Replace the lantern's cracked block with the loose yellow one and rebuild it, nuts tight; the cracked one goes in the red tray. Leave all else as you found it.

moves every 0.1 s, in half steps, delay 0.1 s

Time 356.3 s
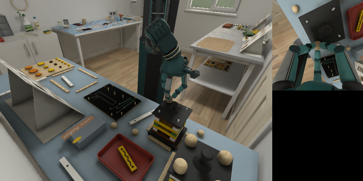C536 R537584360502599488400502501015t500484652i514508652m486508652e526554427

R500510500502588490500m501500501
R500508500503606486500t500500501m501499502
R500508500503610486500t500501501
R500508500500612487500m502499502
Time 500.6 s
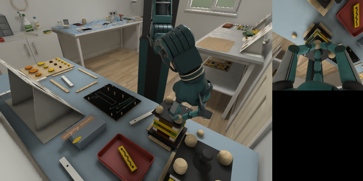C536 R540584333498599512406493534018t500484650i516509652m484509652e528538398

R501500498501398485500t500500502i498499500m502499500
R502508501502436490500
R499516502501484498500
R497514501500542506500m501499500
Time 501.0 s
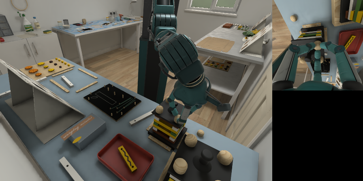C536 R541584333499599512403502477017t500484652i515509653m485508653e527528388

R499510502498588512500t500501500i498499499m502499500
R499508502497610514500t500502500m504498500
R499508502500614513500t500503500i496498498m505497499
R499508502500614513500i495497498m506496498
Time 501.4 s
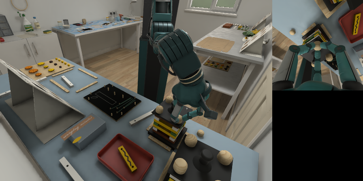C536 R540585333498599512408494538018t500483653i515509653m485509653e527536396

R499506502498606512500t500504500i494496498m507496497
R500498500497568509500t500504499i493496498m508496496
R501492498499518504500
R501494498501460496500t500500498i501501500m499501499
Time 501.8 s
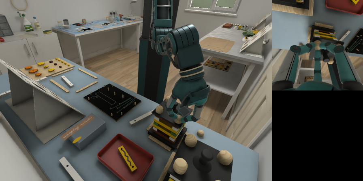C536 R540584333499599512445489583013t500484653i513507652m488507652e530542404

R501498498502414490500i503502500m495503501
R499500497501394485500t500496499i506503501
R499498497501390485500t500498500m498501501
R501498498501390485500t500500501i500500501
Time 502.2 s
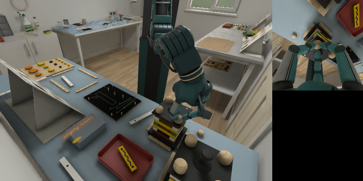C536 R540584333498599513406494534018t500483651i515509653m485509652e528538398

R501498498501398485500i498499500
R500498500502436490500
hold
R500500500500496500500
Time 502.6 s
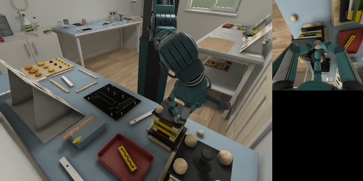C536 R540583333499599512403502477017t500484653i515508653m486508652e527527388

hold
Rm501500500
R500502500
R500512500
R499520502499508502500
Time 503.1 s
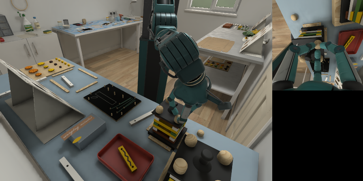C536 R540583333499599512403502475016t500484653i514508653m486508652e527527387

R499514502498546506500
R499510502498588510500t500501500i499499500
R499508502500610513500i498499499m503498499
R499508502499614515500t500503499i497498498m504498499
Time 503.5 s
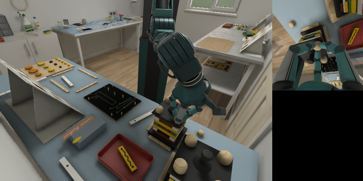C536 R540585333498599512400499498018t500483653i515509653m485509653e527533393

R501508503499612515500i496498498m505497499
R501506503498604512500t500504499i495497498m506496499
R502498501497566508500i495497498m507496498
R501490498499518502500
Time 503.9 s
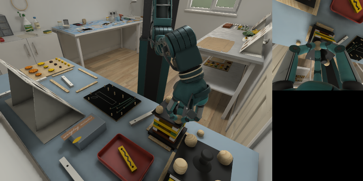C536 R540585333499599512437490577016t500484652i514508652m486508653e530542404

R501492498501460496500t500500499i500500501m500500499
R498498499502414490500t500498500i502501501m497502499
R499500497500394487500i504503502m495503500
R501500498501390485500m498501500
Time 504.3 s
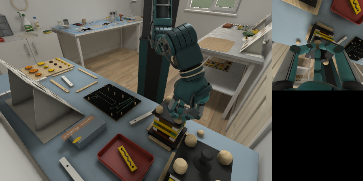C536 R540584333498599512422491562012t500485652i513507652m488507652e528540401

R500498500503388486500i501501500
R500500500503398486500i499500499
R500508500502436490500
R500516500499484497500
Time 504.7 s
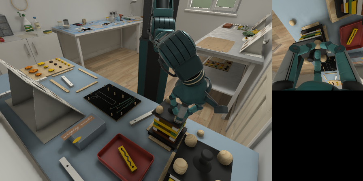C536 R540584333498599512401500486016t500484652i515509653m486508652e527529389

R499514502498542506500
R499510502500588513500i499500501m501499501
R499508502500610513500t500502500m503498501
R499508502500614513500i497498501m504498501
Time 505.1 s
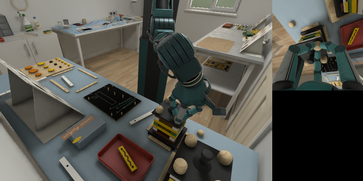C536 R540585333498599512400499497018t500483652i515509652m485509652e527533393

R499508502499614515500t500504501i496498500m506497500
R501508503497606514500t500504500i495497499m506496498
R502500501497568508500t500505500i494497497m507496496
R501492498499518502500
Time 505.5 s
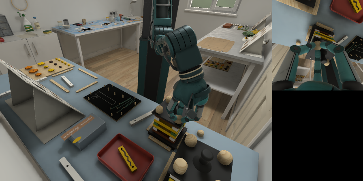C536 R540585333498599512437489577017t500484654i515509654m485508655e530542403

R501494498501460496500t500500498i499500498m500500498
R500498500502414490500t500498497i501501498m496502499
R498500499501394485500t500496496i504502499m493504500
R499498497501390485500t500498499i504503499m497502501
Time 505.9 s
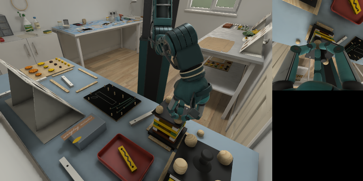C536 R541584333498599513422490561012t500485652i513507652m488507652e529540401

R499498497501390485500t500500501i502501501m500500501
R501500498501398485500t500501502i499500501
R502510501500436489500
R502516501499484497500
